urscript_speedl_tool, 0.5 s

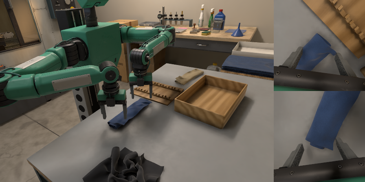R -125 461 632, -1 100 0, 100 1 -6, 81. L -3 460 793, 0 100 -1, 100 0 -6, 81. Base. Camera 514, -3 48 88, 100 6 0

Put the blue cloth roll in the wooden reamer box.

speedl(in_tool([0.003, 0.004, 0.003, 0.00, 0.00, 0.65]), a=5) # right
rq_move(46) # right
speedl(in_tool([-0.003, -0.002, 0.004, 0.00, 0.00, 0.67]), a=5) # left
rq_move(47) # left
set_base([0.000, 0.000, 0.000])
